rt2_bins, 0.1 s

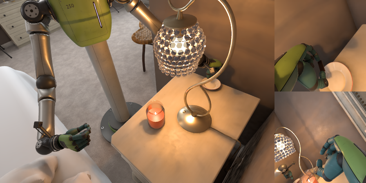R 613 -119 951, -25 97 -3, 85 24 46, 6, tips 17 32 106, 18 62 108, 6 43 74, -9 41 66, -21 39 60. L 466 596 802, 1 21 -98, 4 -98 -21, 19, tips 18 -23 107, 18 -69 109, 6 -45 63, -10 -43 56, -22 -42 51. Camera 1012 19 1465, -69 13 -71, 33 93 -15

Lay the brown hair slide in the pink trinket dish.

0 128 128 128 128 128 128 240 128 128 128 128 128 128 128 128 128 128 128 128 128 128 128 128 128 128 128 128 128 246 128 128 128 128 128 128 128 128 128 128 128 128 128 128 128
